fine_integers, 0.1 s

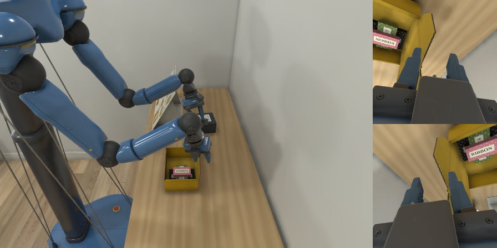R 613 -162 225, 24 23 -94, -94 31 -17, 44. L 613 109 225, 25 -23 -94, 93 32 17, 44. Base. Camera 525 -872 903, 3 81 -58, 100 -3 0
61295,-16182,22537,-16746,22482,541,4368,61265,10888,22509,16606,22524,-515,4383,0,0,0

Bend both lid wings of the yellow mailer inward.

61207,-16174,21852,-16846,22689,816,4368,61233,10853,21827,16741,22784,-781,4383,4,9,0
